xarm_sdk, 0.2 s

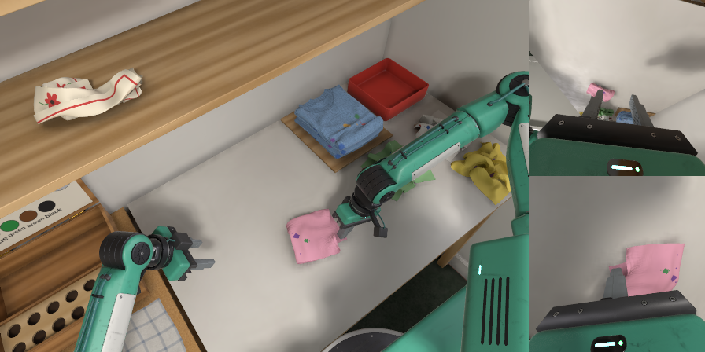R 434 -92 16, 4 31 -95, 13 94 32, 0. L 526 262 161, 2 -57 -82, 100 5 -1, 50. Base. Camera 134 279 938, 52 -26 -81, -53 -84 -7
right.set_servo_cartesian([434.4, -92.4, 16.0, 161.5, 0.1, 172.1])
right.set_gripper_position(0)
left.set_servo_cartesian([526.2, 262.1, 160.7, -179.4, 34.8, 93.2])
left.set_gripper_position(384)
base.move(0.0, 0.0, 0.0)

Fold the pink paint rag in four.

right.set_servo_cartesian([432.6, -85.5, 14.8, 161.8, -0.4, 171.1])
left.set_servo_cartesian([526.6, 262.3, 160.3, -179.3, 34.8, 93.2])
base.move(0.1, 0.0, 0.0)
